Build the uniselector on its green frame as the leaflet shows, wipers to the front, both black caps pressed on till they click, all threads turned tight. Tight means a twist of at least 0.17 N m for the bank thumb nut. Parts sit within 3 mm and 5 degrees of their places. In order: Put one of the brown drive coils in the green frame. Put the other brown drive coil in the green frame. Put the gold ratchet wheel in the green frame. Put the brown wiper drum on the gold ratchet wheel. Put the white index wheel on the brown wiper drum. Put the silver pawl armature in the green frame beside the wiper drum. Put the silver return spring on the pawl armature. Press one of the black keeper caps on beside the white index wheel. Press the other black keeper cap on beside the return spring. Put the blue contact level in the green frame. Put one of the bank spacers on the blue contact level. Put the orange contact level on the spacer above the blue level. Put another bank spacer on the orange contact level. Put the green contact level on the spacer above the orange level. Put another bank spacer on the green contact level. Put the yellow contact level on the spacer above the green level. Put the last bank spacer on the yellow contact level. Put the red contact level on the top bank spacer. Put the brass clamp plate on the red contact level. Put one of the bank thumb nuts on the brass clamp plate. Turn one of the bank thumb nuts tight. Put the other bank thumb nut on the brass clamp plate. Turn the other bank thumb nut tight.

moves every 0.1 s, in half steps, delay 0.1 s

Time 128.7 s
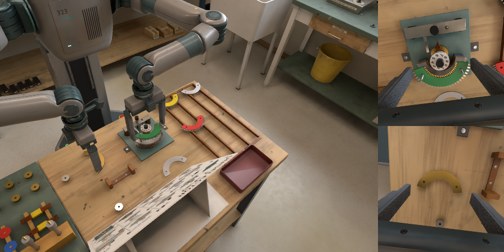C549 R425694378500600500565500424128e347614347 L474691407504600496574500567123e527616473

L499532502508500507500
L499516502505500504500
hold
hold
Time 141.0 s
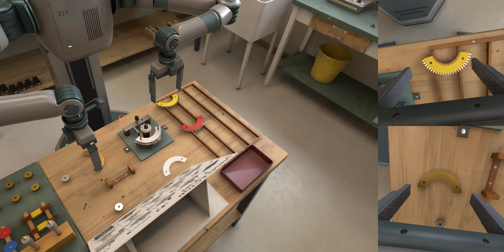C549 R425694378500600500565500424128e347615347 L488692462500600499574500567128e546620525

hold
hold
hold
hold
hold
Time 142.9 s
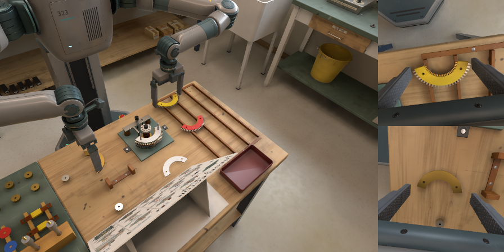C549 R425694378500600500565500424128e347615347 L489702464500600500574500567128e545626526

hold
hold
L499498502500500500489
hold
hold
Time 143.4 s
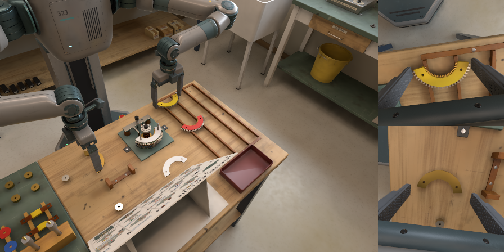C549 R425694378500600500565500424128e347615347 L489702464500600500574500567123e545626526

hold
L499492502500500500493
L499480502500500500504e501482498
L497460497
L494442487
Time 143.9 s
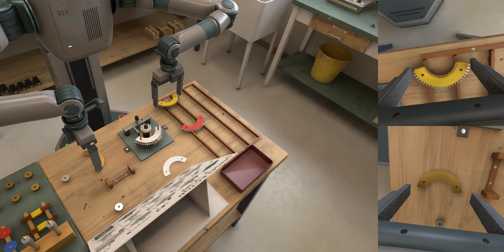C549 R425694378500600500565500424128e347614347 L489699464500600500574500567123e545624526

L487432461498500499500
L479430426
L470434393497500497500
L463440371495500496500e471462365
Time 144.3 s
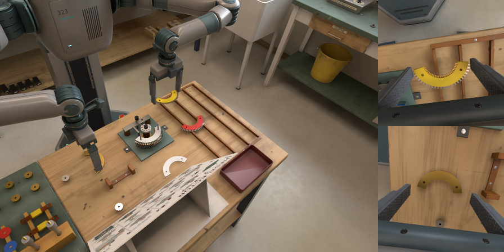C549 R425694378500600500565500424128e347614347 L487689453501600499574500567123e544617515

L460446361493500495500e460464361
Re503498499 L459450359493500495500e454466365
L460454357493500495500e448472372
L460460357493500495500e440476375
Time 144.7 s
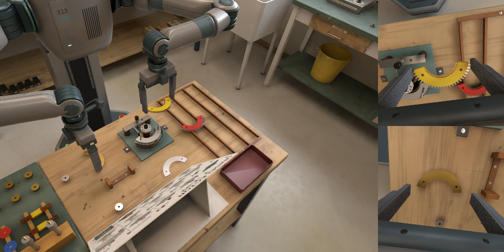C549 R425694378500600500565500424128e347614347 L480680430503600497574500567123e537611492

L462474366493500495500
L468494386
L476514416494500498500
L486526452
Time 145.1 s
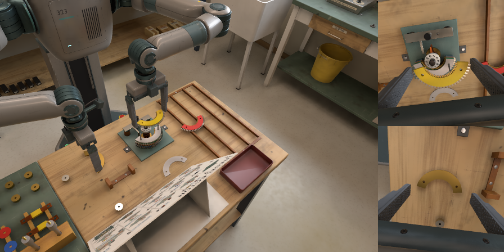C549 R425695378500600500565500424128e347614347 L475678409505600495574499567123e528610475

L494526481
hold
hold
hold
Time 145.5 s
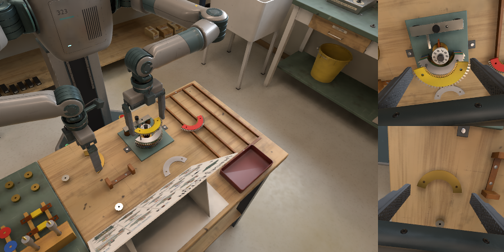C549 R425694378500600500565500424128e347614347 L474681406506600494574500567123e527612473

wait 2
L501498503
L502498505
hold
L500498504
hold
